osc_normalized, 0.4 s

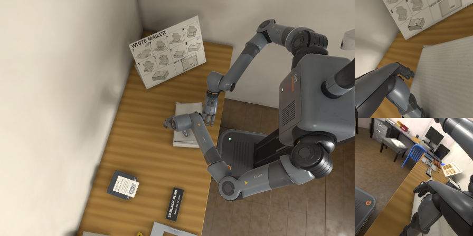R 375 -60 98, -5 0 -100, 11 99 0, 96, tips 17 -13 122, 29 106 123, 6 107 124, -18 107 121. L 546 45 90, -26 18 -95, -78 55 31, 96, tips 17 16 121, 28 -96 126, 6 -107 125, -18 -107 121. Base. Camera 486 406 1309, 6 -33 -94, -99 -15 -1

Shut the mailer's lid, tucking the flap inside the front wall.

[-0.068, -0.005, 0.040, -0.002, -0.011, -0.004, -1.00, 0.000, 0.000, 0.000, 0.000, 0.000, 0.000, 0.000, 0.000, 0.000, 0.000, 0.008, -0.003, -0.006, 0.005, -0.022, -0.075, -0.108, 0.028, -0.79, 0.000, -0.016, 0.000, 0.003, -0.011, -0.003, 0.000, 0.000, 0.000, 0.000, 0.000, 0.000, 0.000, 0.000, 0.000]
